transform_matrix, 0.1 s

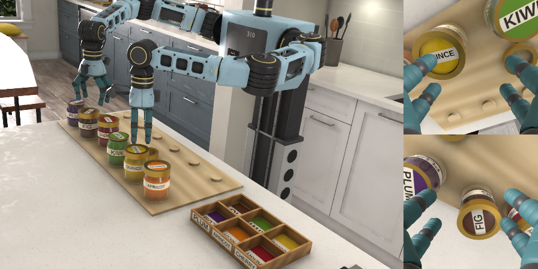R 559 -236 131, 1 0 -100, -52 85 0, 70, tips 19 -43 131, 19 43 131, -19 43 131, -19 -43 131. L 558 94 131, 0 0 -100, -46 -89 0, 70, tips 18 44 131, 19 -43 131, -19 -43 131, -19 43 131. Base. Camera 1081 1021 576, -58 -72 -38, -80 59 9
right matrix: -0.851 -0.525 0.006 0.559 -0.525 0.851 -0.001 -0.236 -0.005 -0.004 -1.000 0.131; gripper: 0.070; thumb: 0.019 -0.043 0.131; index: 0.019 0.043 0.131; middle: -0.019 0.043 0.131; ring: -0.019 -0.043 0.131
left matrix: 0.887 -0.462 0.001 0.558 -0.462 -0.887 0.001 0.094 0.001 -0.001 -1.000 0.131; gripper: 0.070; thumb: 0.018 0.044 0.131; index: 0.019 -0.043 0.131; middle: -0.019 -0.043 0.131; ring: -0.019 0.043 0.131
base: 0.000 0.000 0.000

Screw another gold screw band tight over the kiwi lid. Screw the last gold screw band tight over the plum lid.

right matrix: -0.444 -0.896 0.004 0.538 -0.896 0.444 0.003 -0.259 -0.005 -0.002 -1.000 0.131; middle: -0.019 0.044 0.131; ring: -0.019 -0.044 0.131
left matrix: 0.988 0.156 -0.001 0.538 0.156 -0.988 0.002 0.072 0.000 -0.002 -1.000 0.130; gripper: 0.071; index: 0.019 -0.044 0.131; middle: -0.019 -0.044 0.131
